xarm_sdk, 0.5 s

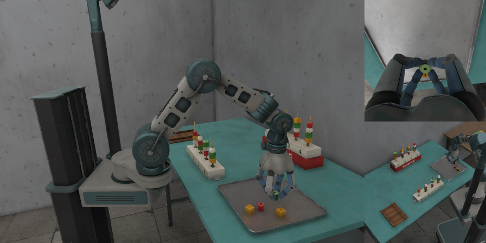R 581 -51 65, 0 0 -100, 83 -55 0, 24, tips 0 -21 156, 21 0 157, 0 21 157, -21 0 157. Base. Camera 354 -828 574, -10 95 -29, 99 9 -6
arm.set_servo_cartesian([580.7, -51.5, 64.5, 179.9, -0.1, 56.5])
arm.set_gripper_position(127)
arm.move_thumb(0.0, -21.4, 156.3)
arm.move_index(21.3, 0.0, 156.6)
arm.move_middle(0.0, 21.5, 156.7)
arm.move_ring(-21.2, 0.0, 156.8)
base.move(0.0, 0.0, 0.0)

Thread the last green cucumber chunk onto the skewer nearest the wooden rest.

arm.set_servo_cartesian([530.7, 29.5, 127.9, 180.0, 0.1, 56.5])
arm.set_gripper_position(49)
arm.move_thumb(0.0, -17.8, 154.7)
arm.move_index(14.8, 0.0, 153.9)
arm.move_middle(0.0, 14.8, 153.9)
arm.move_ring(-14.6, 0.0, 154.0)
